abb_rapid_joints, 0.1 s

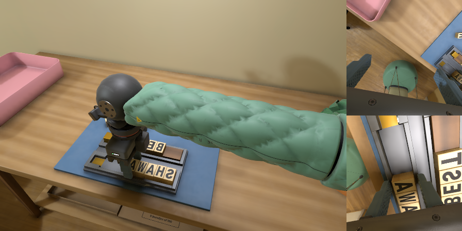R joints 34 45 -63 109 -130 86 -10, 618 -207 847, 0 0 -100, 91 -41 0, 47. L joints 72 38 -78 105 -104 94 -115, 754 115 1126, 0 0 -100, 0 -100 0, 110. Torso joints 896. Camera 271 -253 1305, 74 -12 -66, -15 -99 1
T_ROB_R: MoveAbsJ [34.0,45.3,-63.5,109.3,-130.3,85.7,-9.6], vmax, fine, tool0;
T_ROB_R: g_MoveTo 46.7;
T_ROB_L: MoveAbsJ [71.8,38.5,-77.9,105.1,-104.0,94.0,-115.4], vmax, fine, tool0;
T_ROB_L: g_MoveTo 110.0;
Set_torso [896.0];

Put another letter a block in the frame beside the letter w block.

T_ROB_R: MoveAbsJ [34.1,45.4,-63.4,109.5,-130.2,85.9,-9.5], vmax, fine, tool0;
